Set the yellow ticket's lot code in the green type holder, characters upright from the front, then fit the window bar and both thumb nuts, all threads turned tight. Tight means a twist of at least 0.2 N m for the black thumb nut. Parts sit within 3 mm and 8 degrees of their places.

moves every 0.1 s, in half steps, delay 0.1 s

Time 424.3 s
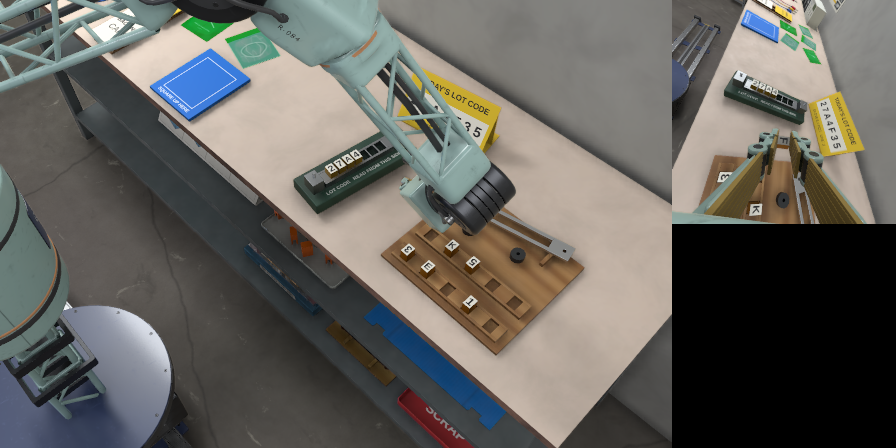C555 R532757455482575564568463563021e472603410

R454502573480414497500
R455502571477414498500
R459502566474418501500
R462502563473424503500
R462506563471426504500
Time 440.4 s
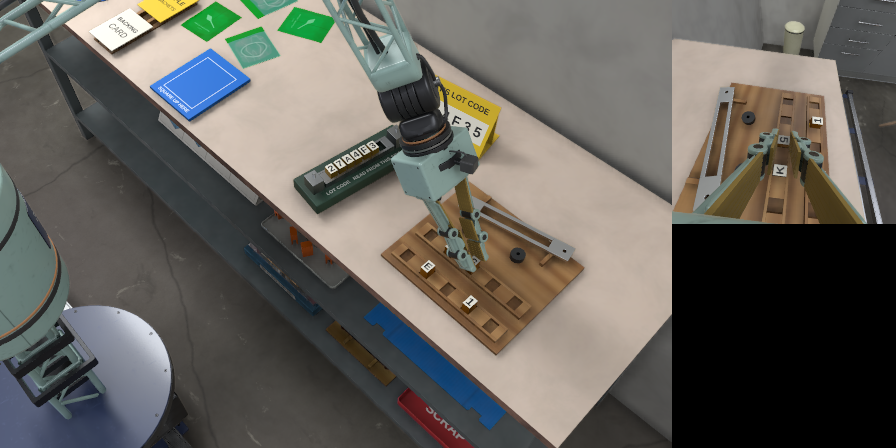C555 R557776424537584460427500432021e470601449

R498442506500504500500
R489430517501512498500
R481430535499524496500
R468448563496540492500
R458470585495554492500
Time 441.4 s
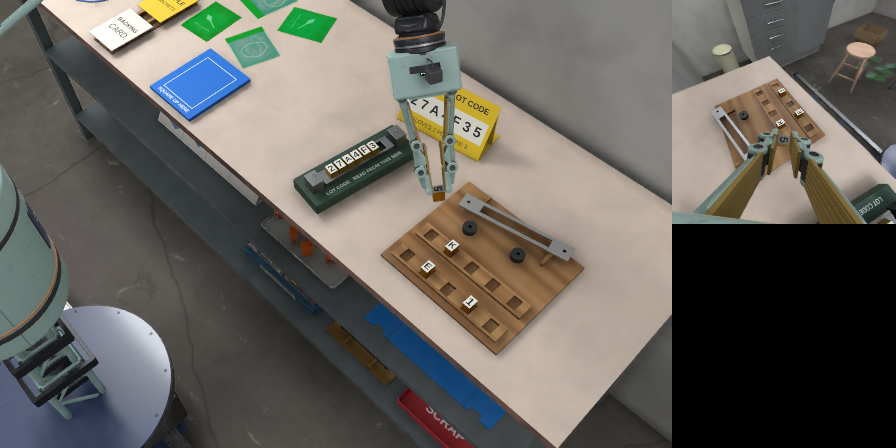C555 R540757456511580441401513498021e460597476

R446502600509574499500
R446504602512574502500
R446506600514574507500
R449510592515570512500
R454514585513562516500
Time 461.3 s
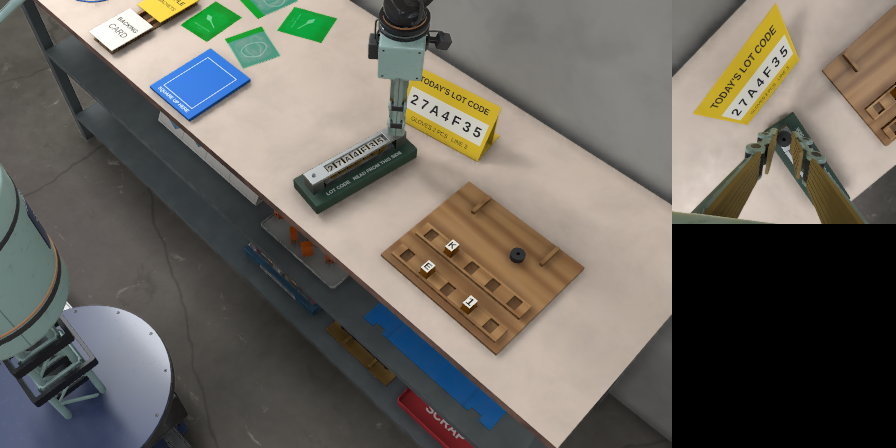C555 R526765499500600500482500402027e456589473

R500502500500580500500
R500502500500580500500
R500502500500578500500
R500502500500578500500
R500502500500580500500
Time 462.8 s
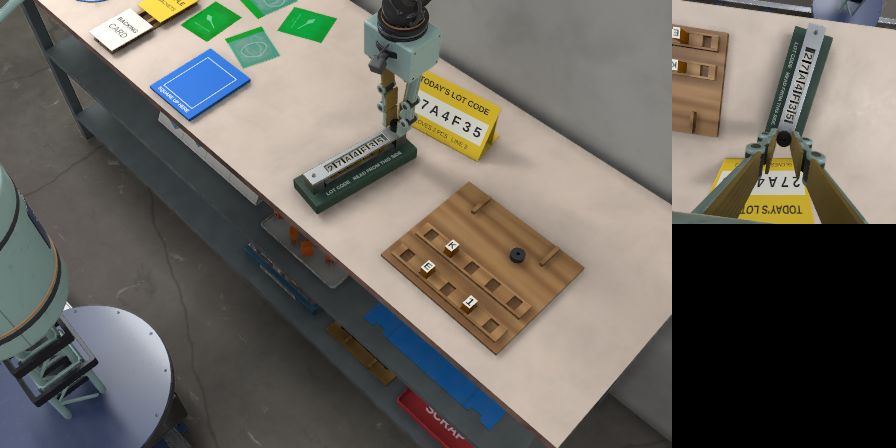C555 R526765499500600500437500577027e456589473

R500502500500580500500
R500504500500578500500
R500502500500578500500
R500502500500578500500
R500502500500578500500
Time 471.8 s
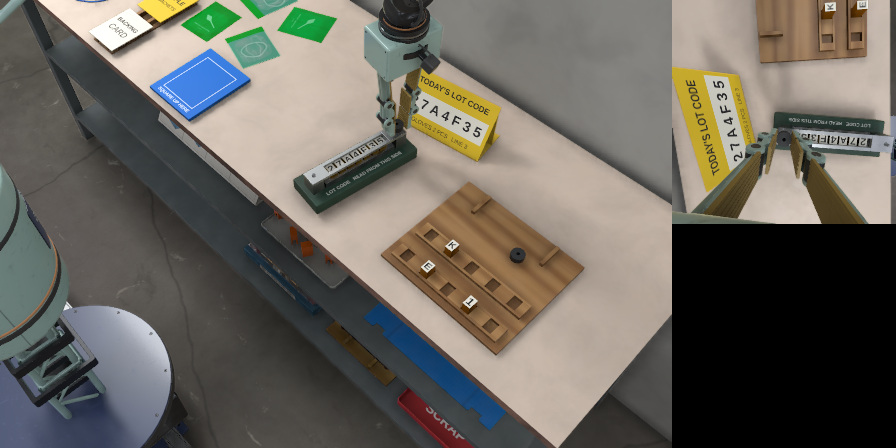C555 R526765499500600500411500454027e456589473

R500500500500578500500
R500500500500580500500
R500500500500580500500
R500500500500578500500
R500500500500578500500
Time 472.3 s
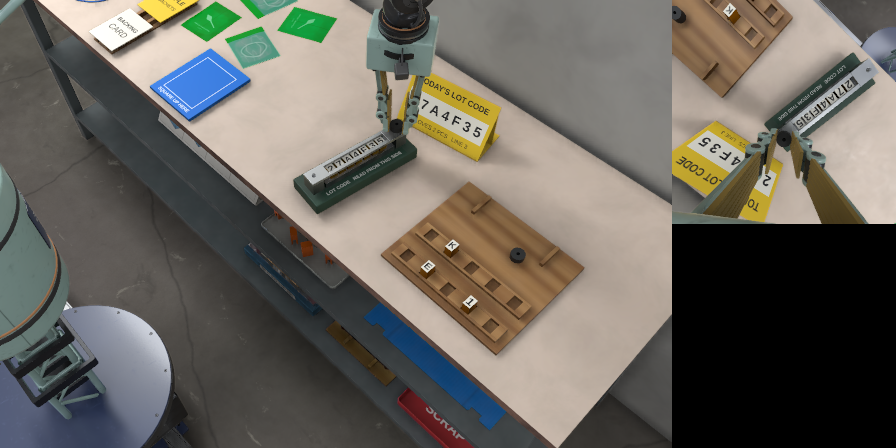C555 R526765499500600500404500528027e456589473

R500500500500578500500
R500500500500578500500
R500500500500580500500
R500500500500580500500
R500500500500578500500
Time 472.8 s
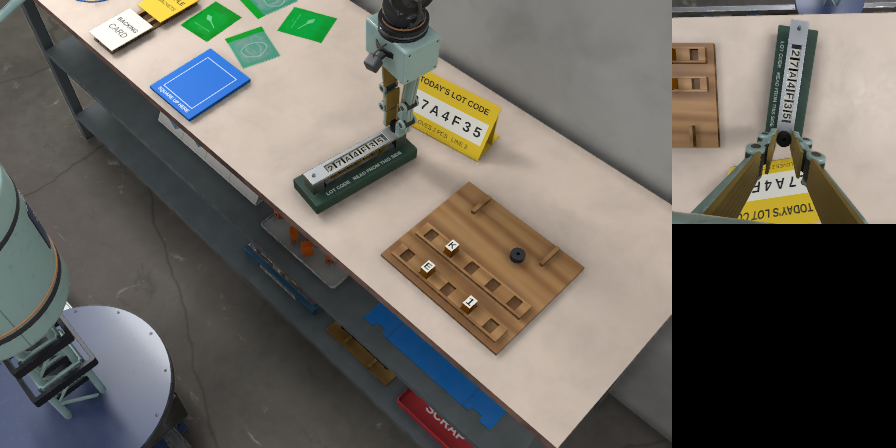C555 R526765499500600500450500586027e456589473

R500500500500578500500
R500500500500578500500
R500500500500580500500
R500500500500580500500
R500500500500578500500
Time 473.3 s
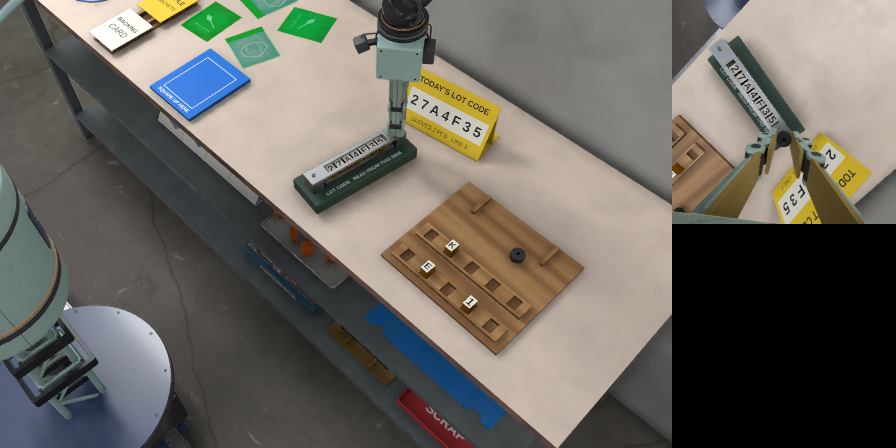C555 R526765499500600500523500597027e456589473

R500500500500578500500
R500500500500578500500
R500500500500578500500
R500500500500580500500
R500500500500580500500
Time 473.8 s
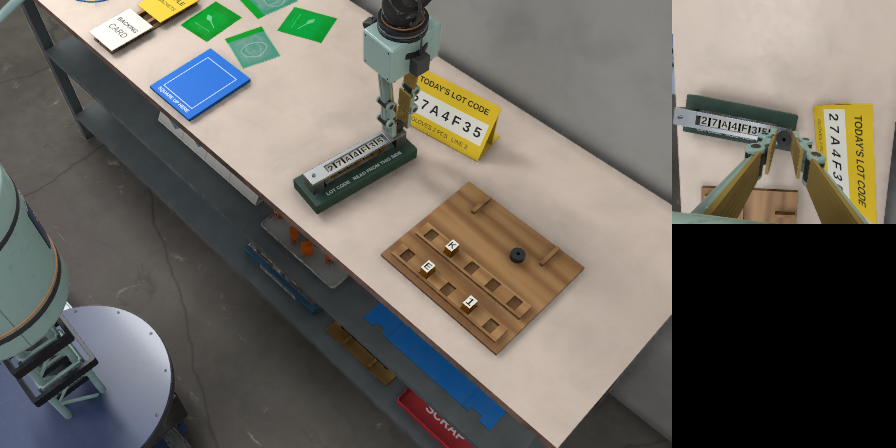C555 R526765499500600500583500556027e456589474

R500500500500578500500
R500500500500578500500
R500500500500578500500
R500500500500578500500
R500500500500578500500
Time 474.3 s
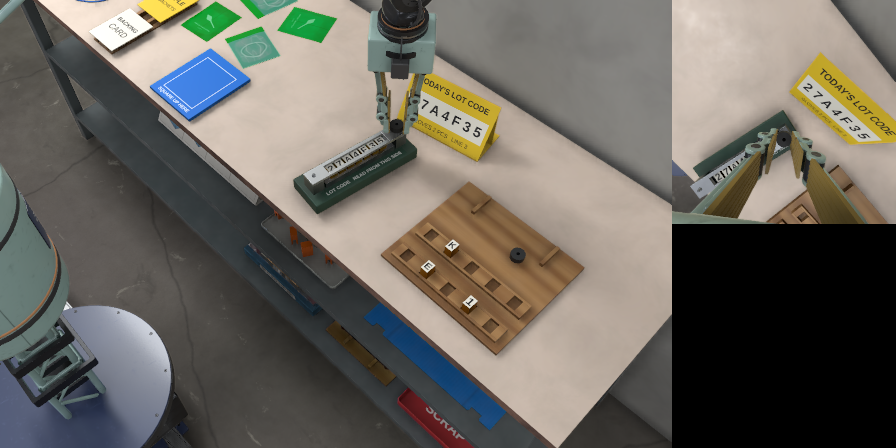C555 R526765499500600500599500483027e456589474

R500500500500578500500
R500500500500576500500
R500500500500564500500
R500500500500544500510
R500500500500522500508
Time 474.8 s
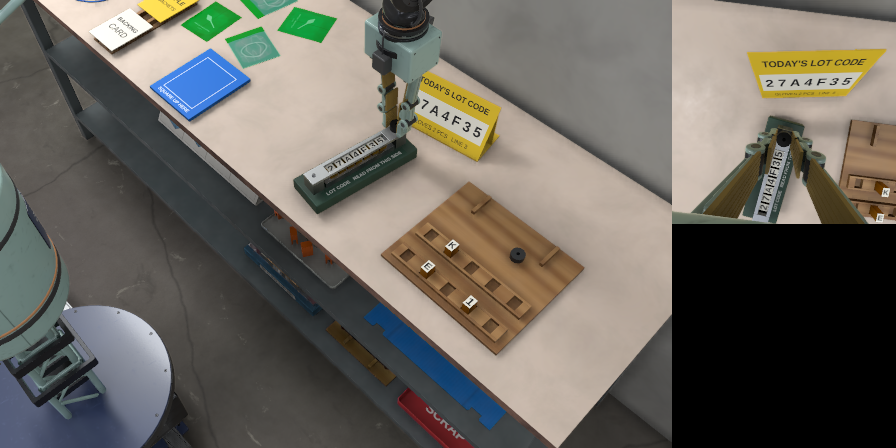C555 R526766499500600499568500426027e456589474

hold
hold
R500500500500500500500
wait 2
R500500500500484500500
R500500500500464500500
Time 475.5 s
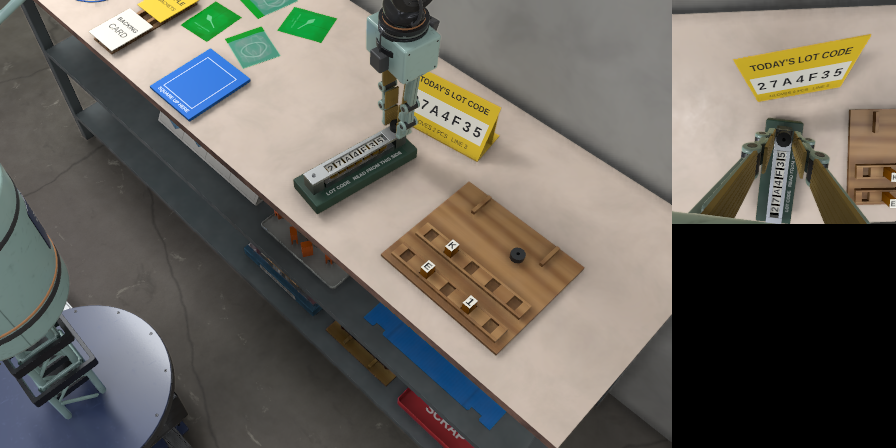C555 R526765499500600499556500417035e456589474

R500500500500442500500
R500500500500428500500
R500500500500422500500
R500500500500422500500
R500500500500422500500
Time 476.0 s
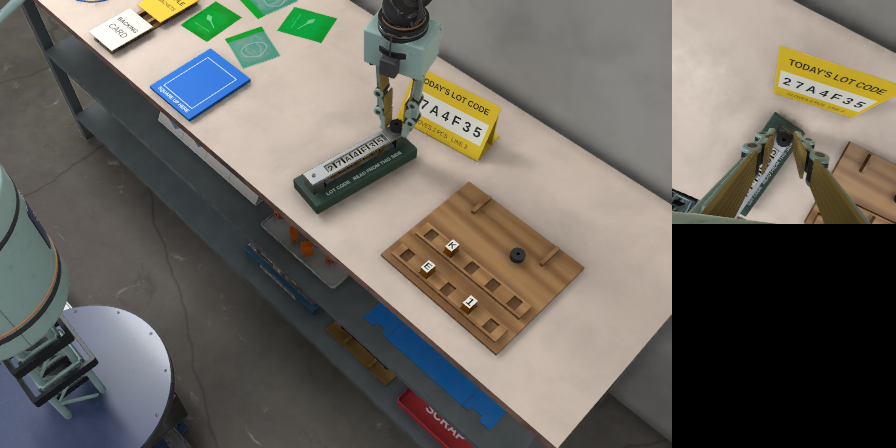C555 R526766499500600499591500459035e456589474

R500500500500422500500
R500500500500422500500
R500500500500422500500
R500500500500422500500
R500498500500420500500
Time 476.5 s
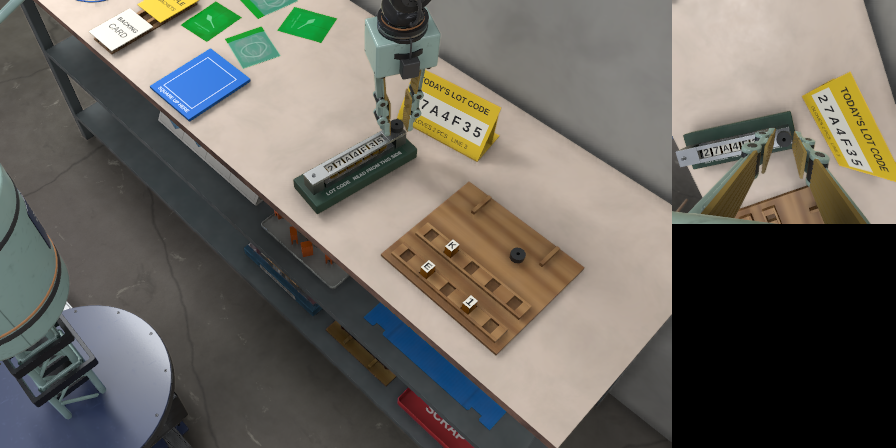C555 R526766499500600500597500525035e456589474

R500498500500422500500
R500500500500422500500
R500502500500422500500
R500500500499422502500
R500498500500422500500
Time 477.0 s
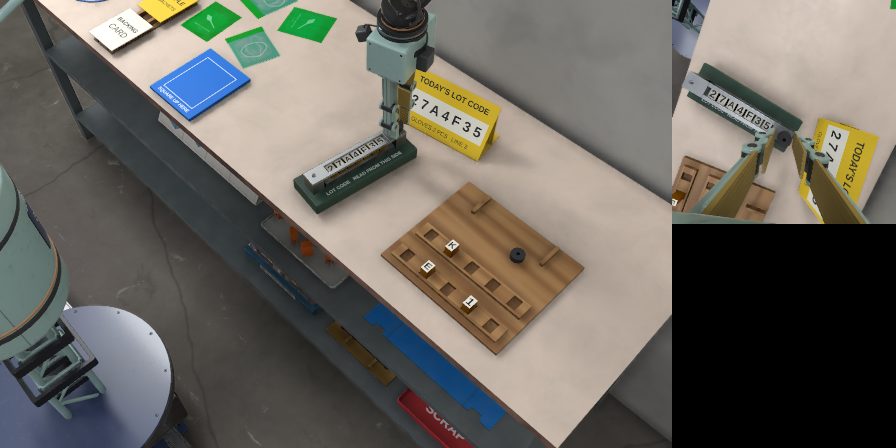C555 R526766499501600500546500589035e456589473

R500500500500422500500
R500500500500422500500
R502500501500420500500
R500500500500422500500
R498500499500422500500
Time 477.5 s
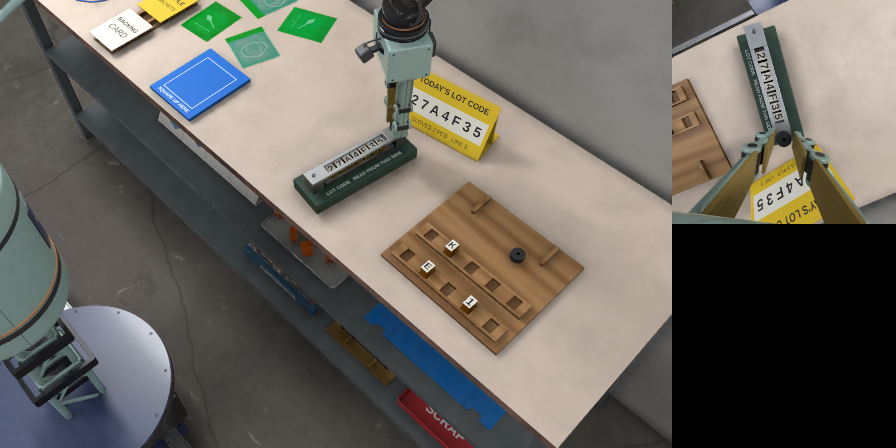C555 R526765499500600500472500596035e456589473

R500500500500422500500
R500500500500422500500
R500500500500422500500
R500500500500422500500
R500500500500422500500
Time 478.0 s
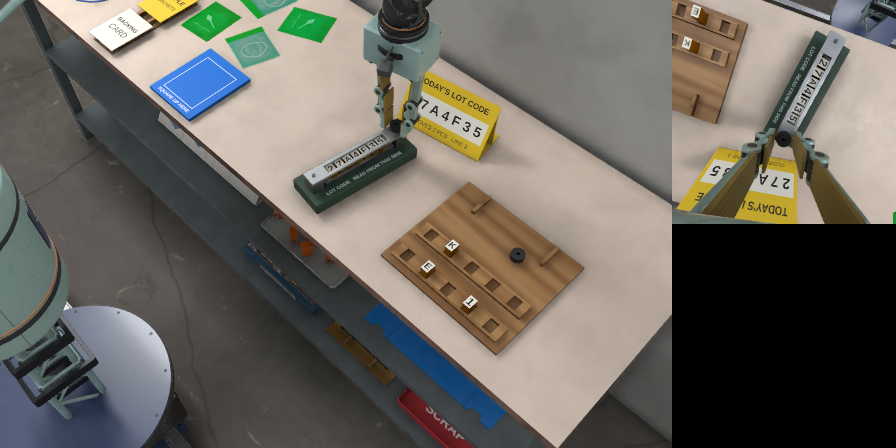C555 R526765499500600500414500551035e456589473

R500500500500420500500
R500500500500420500500
R500500500500422500500
R500500500500422500500
R500500500500422500500
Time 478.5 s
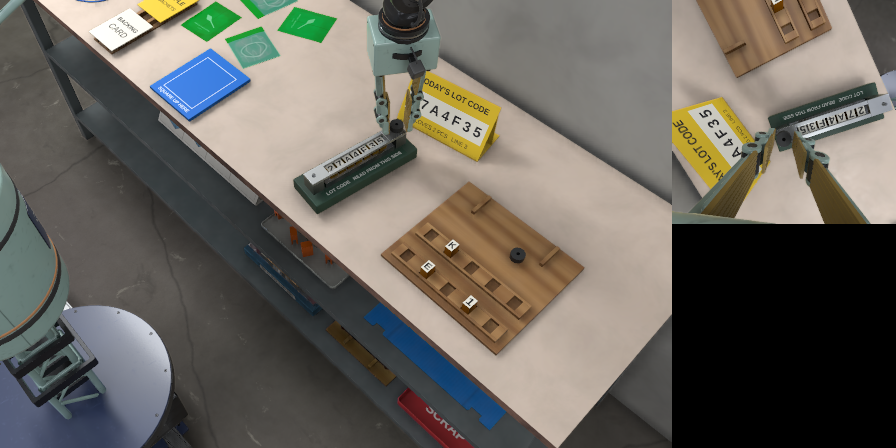C555 R526765499500600500403500478035e456589473

R500500500500422500500
R500500500500422500500
R500500500500422500500
R498500499500422500500
R500500500500422500500
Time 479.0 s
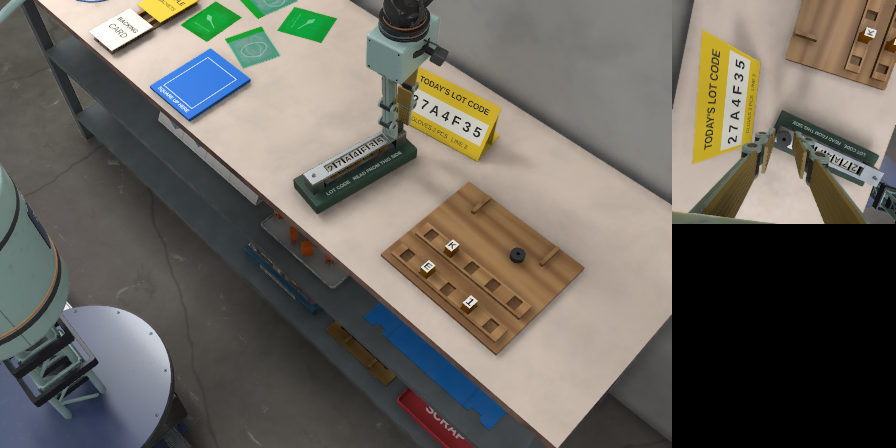C555 R526765499500600500444500417035e456589473

R500500500500424500500
R500500500500438500500
R500500500500456500500
R500500500500476500500
hold
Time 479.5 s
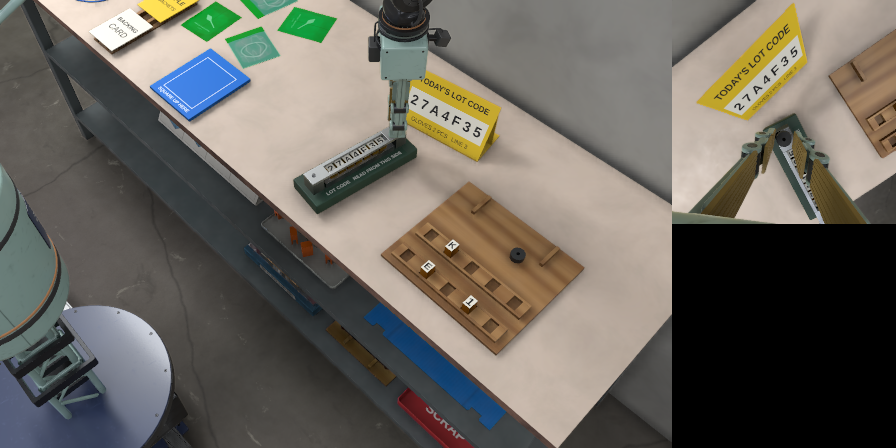C555 R526765499500600500504500400035e456589474

hold
R500500500500502500487
hold
hold
hold
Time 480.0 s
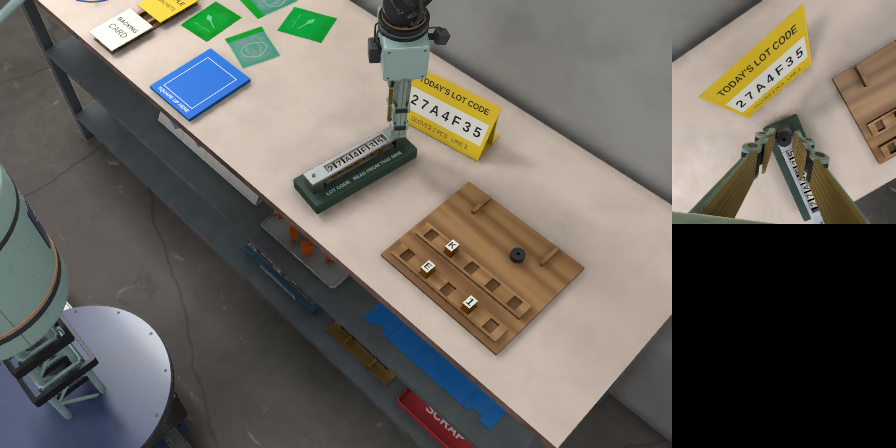C555 R526765499500600500507500400032e456589474

hold
hold
R500500500500500500492
hold
hold
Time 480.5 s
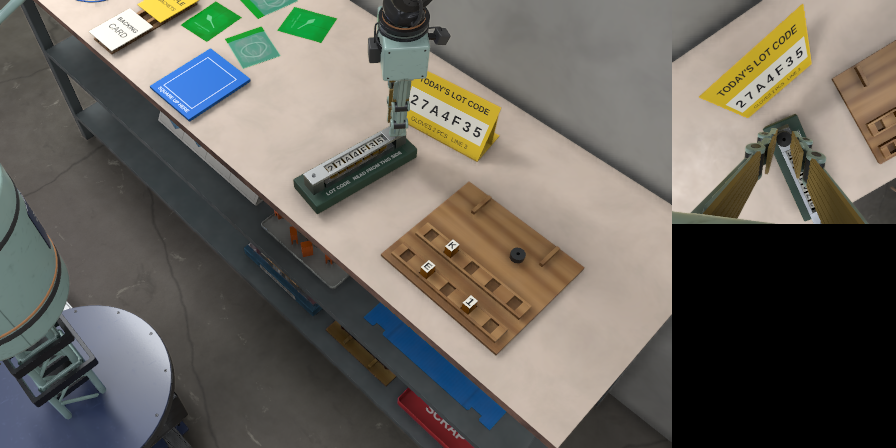C555 R526765499500600500507500400027e456589474

R500500500500516500500
R500500500500536500500
R500500500500556500500
R500500500500572500500
R500500500500578500500
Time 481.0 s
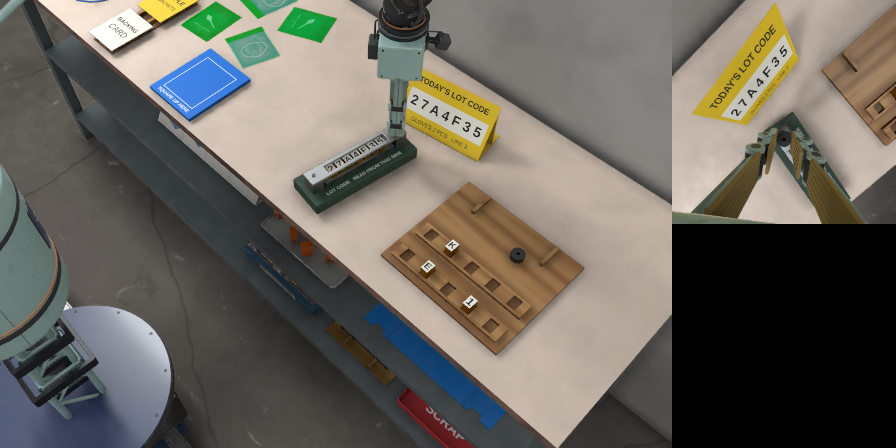C555 R526765499500600500481500402027e456589474

R500500500500578500500
R500500500500578500500
R500500500500578500500
R500500500500578500500
R500500500501578498500
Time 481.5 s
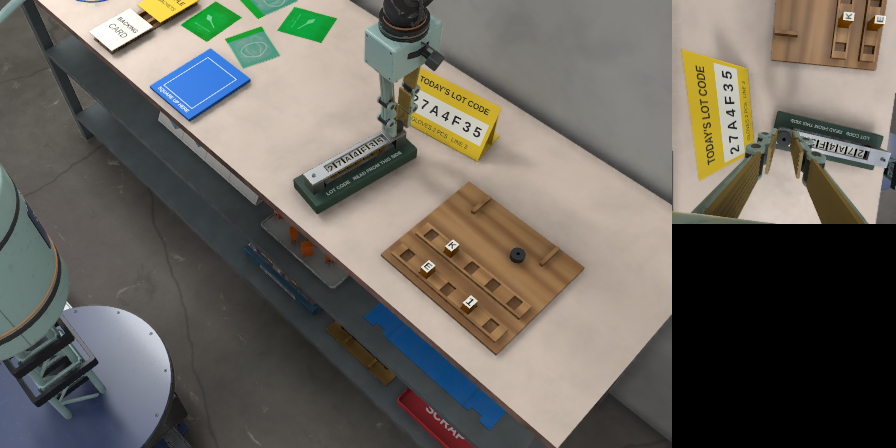C555 R526765499499600500419500441027e456589474

R500500500501580498500
R500500500500580500500
R498500499500578500500
R498500499501578498500
R498500499500578500500
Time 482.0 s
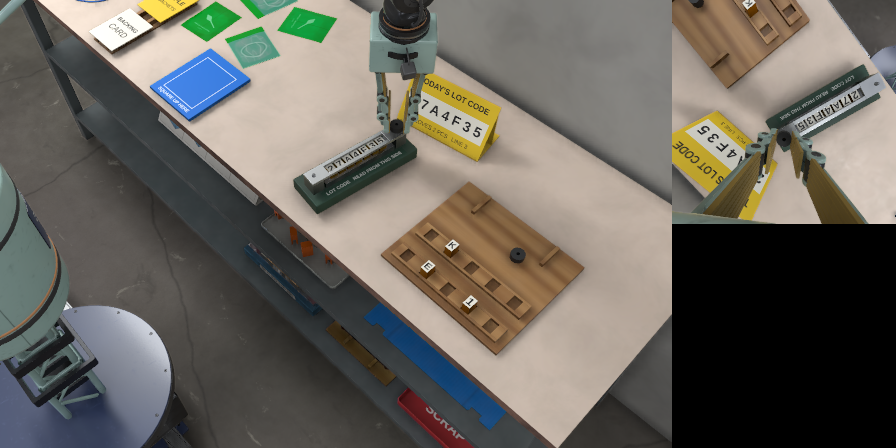C555 R526765499500600500400499506027e456589473

R498500499500578500500
R498500499500578500500
R498500499500580500500
R498500499500578500500
R498500499500578500500
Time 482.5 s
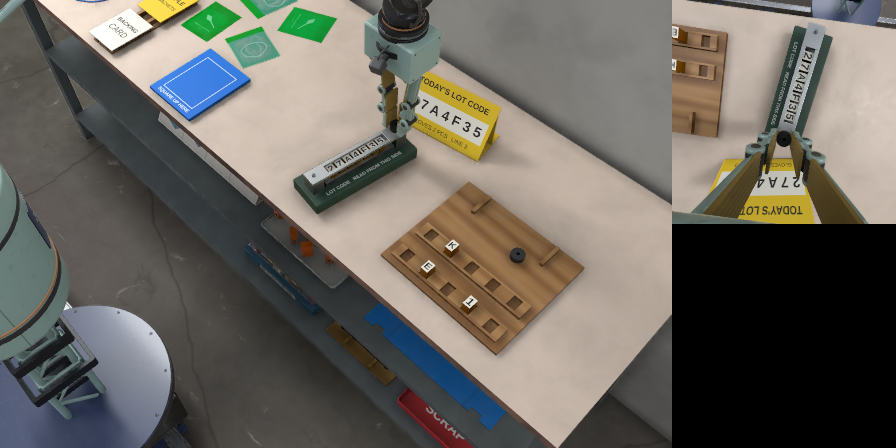C555 R526765499500600501437500578027e456589473

R498500499500578500500
R498500499500580500500
R498500499500578500500
R498500499500578500500
R498500499500578500500
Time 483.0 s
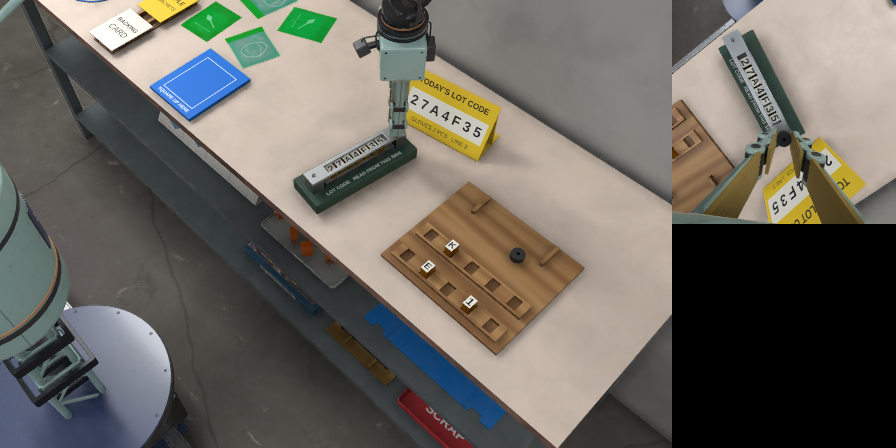C555 R526765499501600500508500600027e456589473

R498500499500580500500
R498500499500578500500
R500500500500578500500
R500500500500578500500
R500500500500578500500
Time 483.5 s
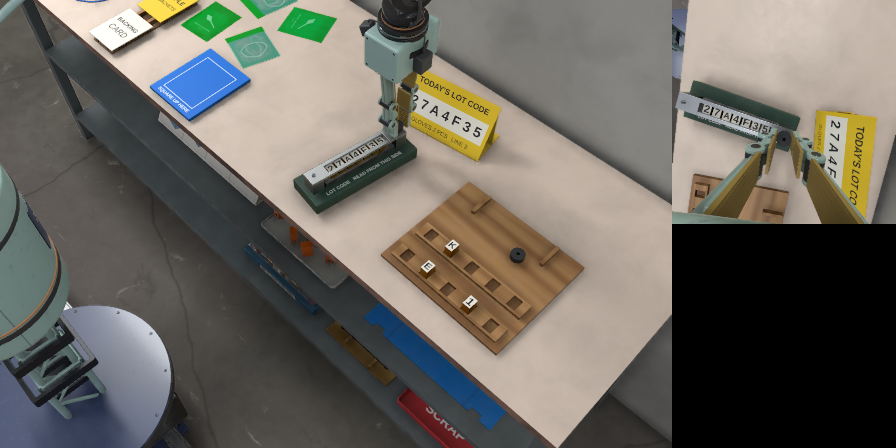C555 R526765499500600500569500573027e456589474

R500500500500578500500
R500500500500578500500
R500500500500580500500
R500500500500580500500
R500500500501578498500
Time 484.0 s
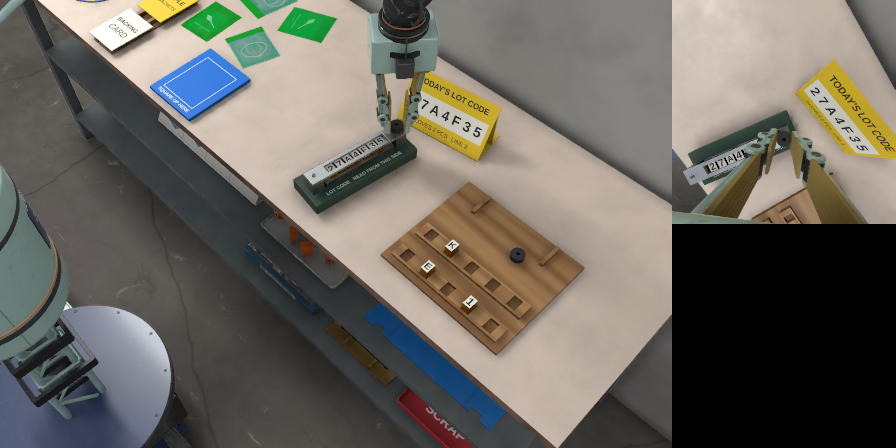C555 R526766499500600499600500498027e456589474

R500500500501578498500
R500500500500578500500
R500500500500576500500
R500500500500562500500
R500500500500544500510
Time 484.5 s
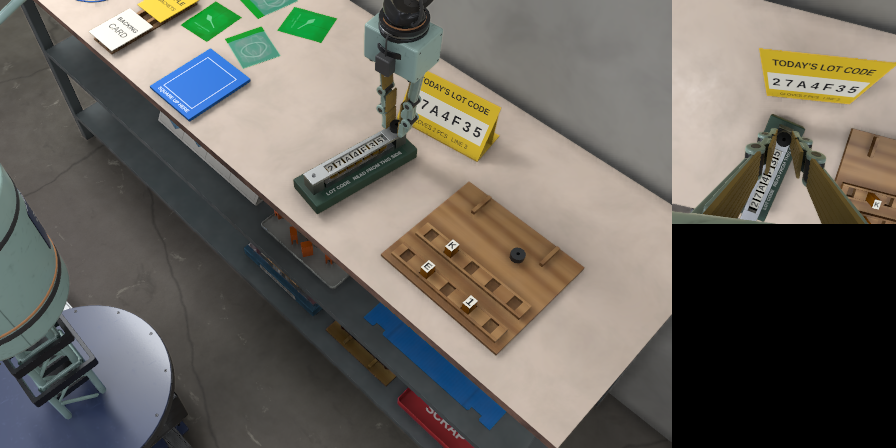C555 R526766499500600500572500430027e456589474

R500500500500524500508
hold
hold
hold
hold
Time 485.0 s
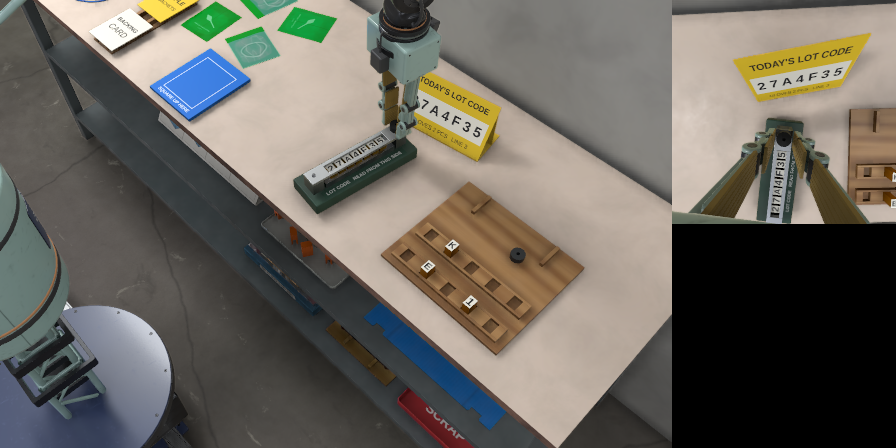C555 R526766499499600500555500417035e456589473

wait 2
R500500500500482500500
R500500500500464500500
R500500500500444500500
R500500500500428500500
R500500500500422500500
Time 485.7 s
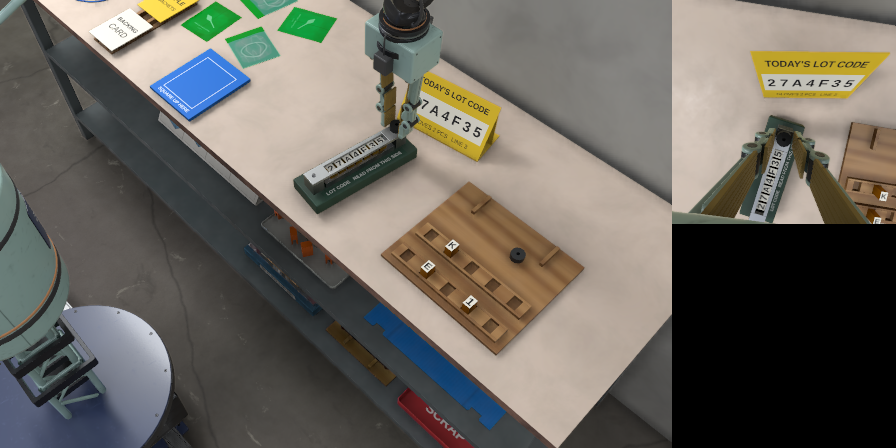C555 R526766499499600500570500429035e456589474

R500500500500422500500
R500500500500422500500
R500500500500420500500
R500500500500422500500
R500500500500422500500
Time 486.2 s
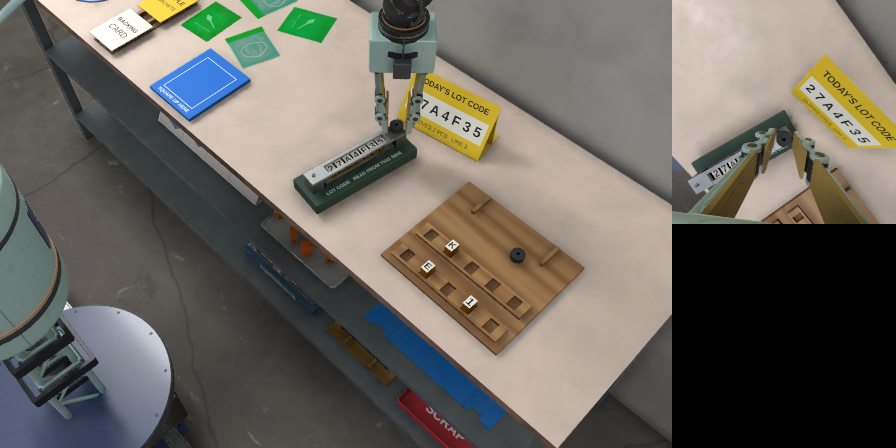C555 R526766499500600499600500503035e456589474

R500500500500422500500
R500500500500422500500
R500500500500422500500
R500500500500422500500
R500500500500422500500
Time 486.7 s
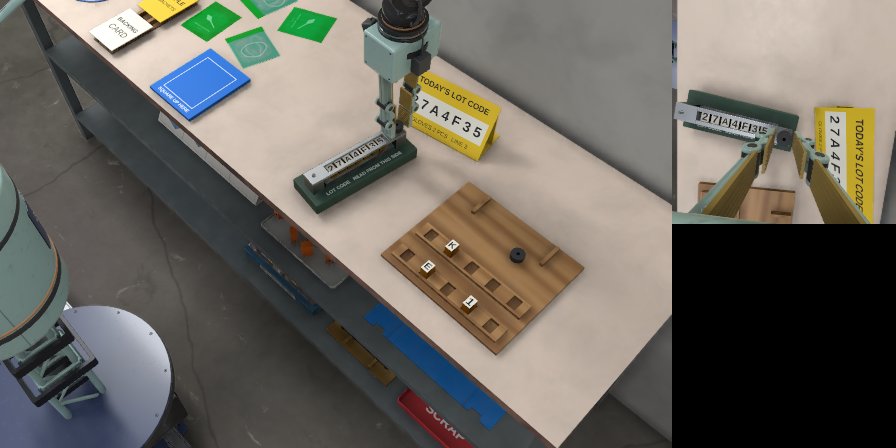C555 R526766499500600500570500571035e456589474

R500500500500420500500
R500500500500422500500
R500500500500422500500
R500500500500422500500
R500500500500422500500
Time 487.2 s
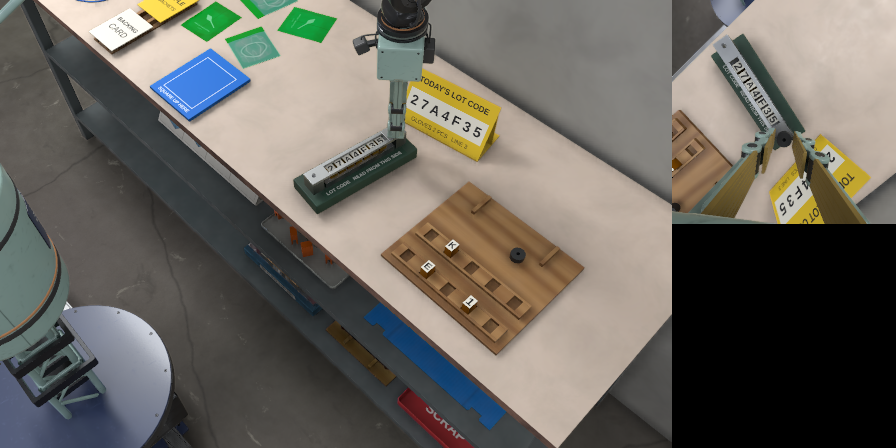C555 R526766499500600500510500599035e456589474

R500500500500422500500
R500500500500422500500
R500500500500420500500
R500500500500420500500
R500500500500422500500
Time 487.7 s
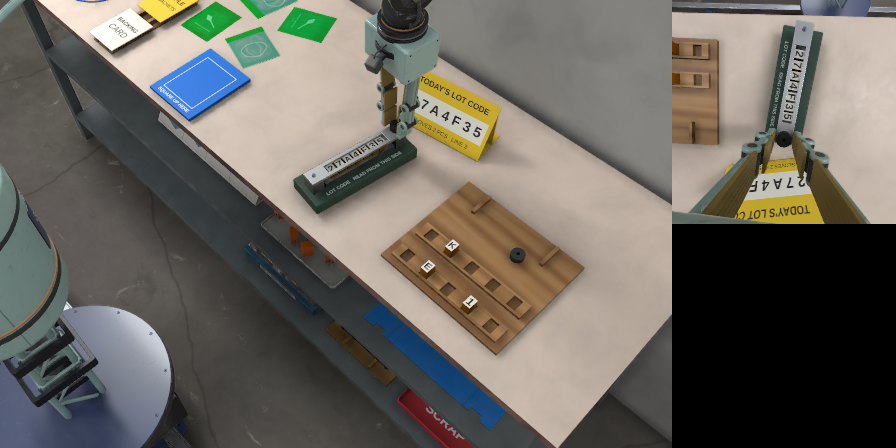C555 R526766499500600500433500574035e456589473

R500500500500422500500
R500500500500422500500
R500500500500422500500
R500500500500422500500
R500500500500420500500
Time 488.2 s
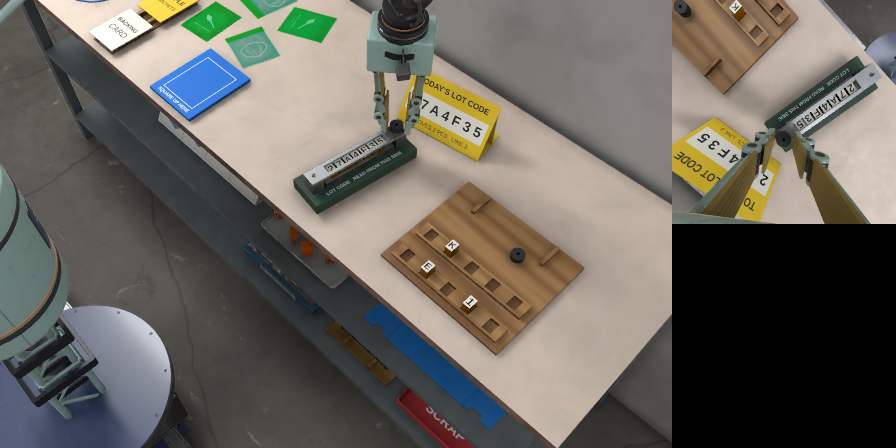C555 R526766499500600501400500508035e456589473

R500500500500422500500
R500500500500422500500
R500500500500422500500
R500500500500422500500
R500500500500420500500
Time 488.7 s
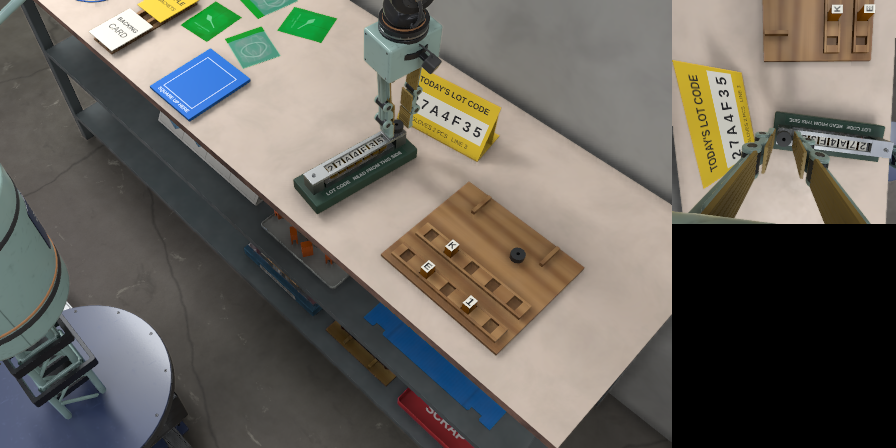C555 R526766499500600500422500437035e456589473

R500500500500422500500
R500500500500422500500
R500500500500424500500
R500500500500438500500
R500500500500456500500
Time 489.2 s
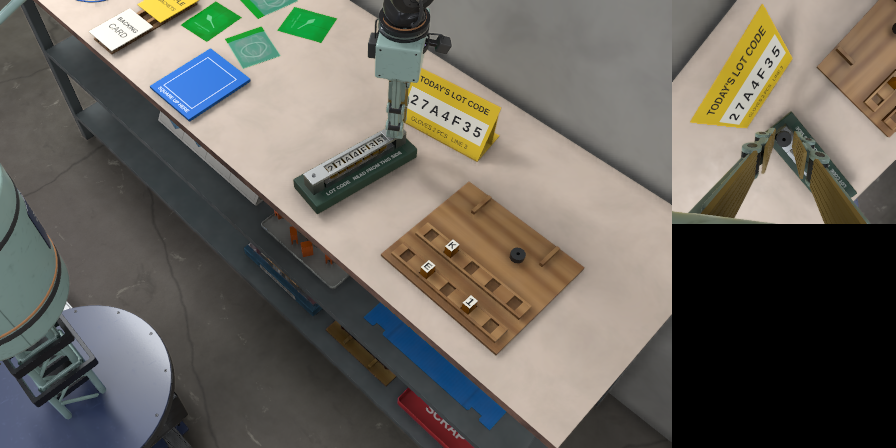C555 R526766499500600500486500401035e456589473

R500500500500478500500
R499500502500494500500
hold
R500500500500500500486
hold
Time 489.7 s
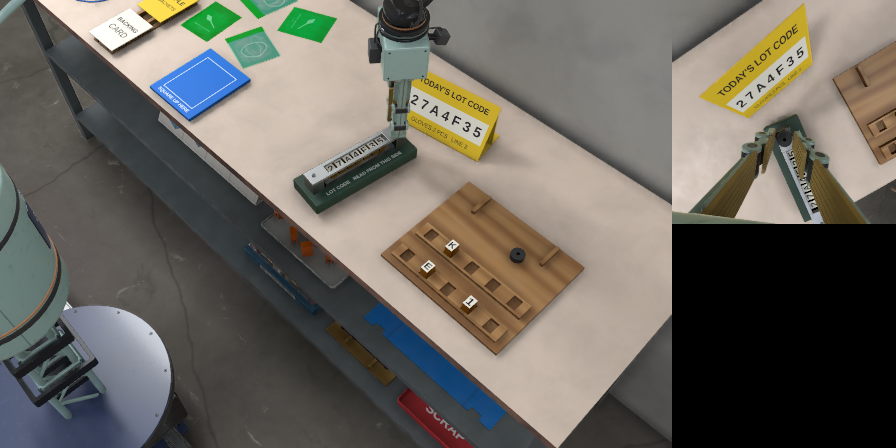C555 R526766499500600500507500400035e456589474

hold
hold
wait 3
R500500500500500500492
hold
hold
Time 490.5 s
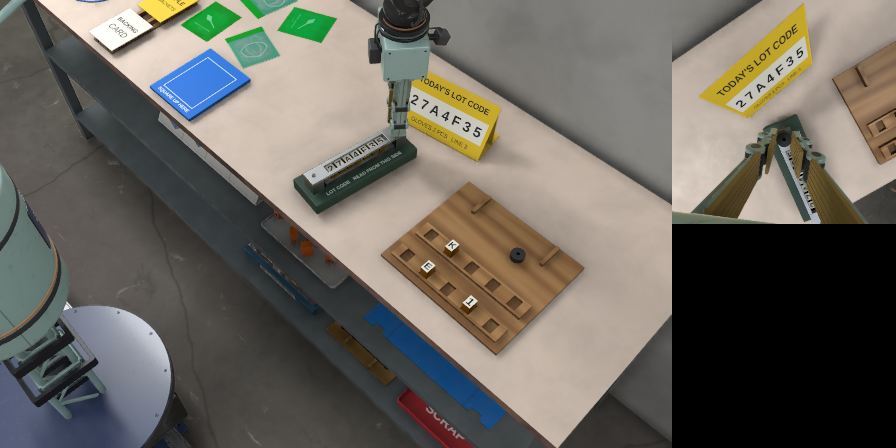C555 R526766499500600500507500400027e456589474

hold
hold
hold
R500500500500518500500
R500500500500536500500
R500500500500556500500
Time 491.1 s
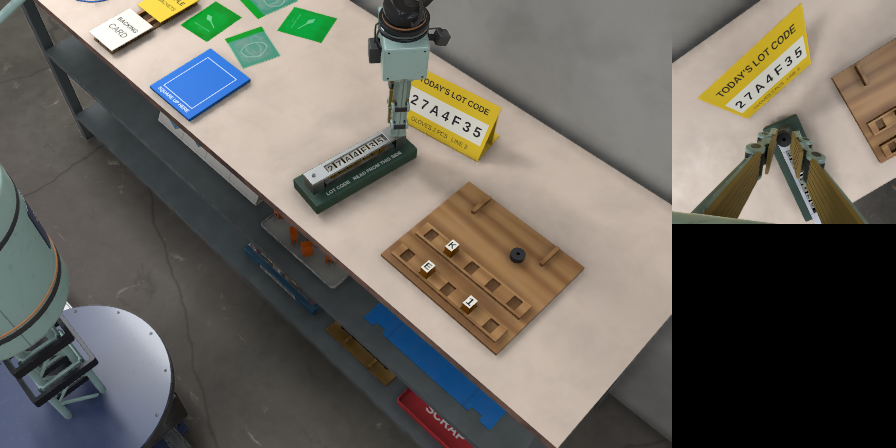C555 R526766499500600500505500400027e456589474

R500500500500570500500
R500500500500576500500
R500500500500578500500
R500500500500578500500
R500500500500578500500
